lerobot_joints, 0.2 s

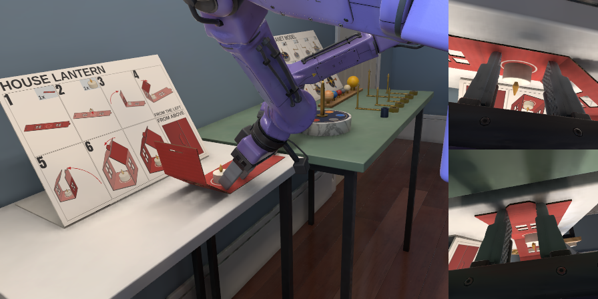R joints 81 62 76 83 -26 -66 -70, 533 -259 18, 5 68 -73, -100 7 0, 31. L joints 107 -4 49 98 -107 -67 136, 512 -59 20, 65 -5 -76, 7 100 0, 50. Torso joints 677. Base. Camera 115 566 337, 53 -79 -32, -84 -53 -7
{"right_j1.pos": 81.0, "right_j2.pos": 62.1, "right_j3.pos": 75.6, "right_j4.pos": 83.4, "right_j5.pos": -26.2, "right_j6.pos": -65.6, "right_j7.pos": -69.7, "right_grip.pos": 33, "left_j1.pos": 107.0, "left_j2.pos": -4.1, "left_j3.pos": 49.4, "left_j4.pos": 98.2, "left_j5.pos": -106.8, "left_j6.pos": -66.6, "left_j7.pos": 136.3, "left_grip.pos": 53, "t1.pos": 676.8, "forward.pos": 0.0, "left.pos": 0.0, "turn_left.pos": 0.0}

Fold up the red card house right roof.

{"right_j1.pos": 83.9, "right_j2.pos": 61.9, "right_j3.pos": 73.8, "right_j4.pos": 85.2, "right_j5.pos": -30.7, "right_j6.pos": -65.3, "right_j7.pos": -65.0, "right_grip.pos": 1, "left_j1.pos": 106.5, "left_j2.pos": -4.1, "left_j3.pos": 49.3, "left_j4.pos": 97.7, "left_j5.pos": -106.6, "left_j6.pos": -66.1, "left_j7.pos": 135.6, "left_grip.pos": 53, "t1.pos": 676.4, "forward.pos": 0.0, "left.pos": 0.0, "turn_left.pos": 0.0}
